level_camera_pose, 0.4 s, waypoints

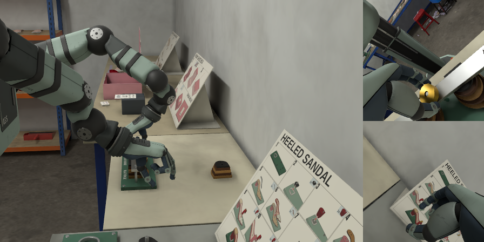R -40 392 797, 33 95 3, 94 -33 12, 20, tips 12 17 104, 13 62 105, 5 36 62, -9 34 56. L -145 478 1181, 1 100 0, 96 -1 26, 28, tips 12 -18 105, 20 -59 106, 6 -59 105, -8 -34 55. Base. Camera 553, 0 31 95, 100 -1 0
R490598449533595503594467512020t500500500i500500500m500500500r500500500 L464619545501600500596499526028t500500500i500500500m500500500r500500500 B500500500

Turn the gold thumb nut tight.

R490598449533595503594467512019t499500500i500499500 L464620545501600500596499526010t502474491i498514496m499512495r500500497
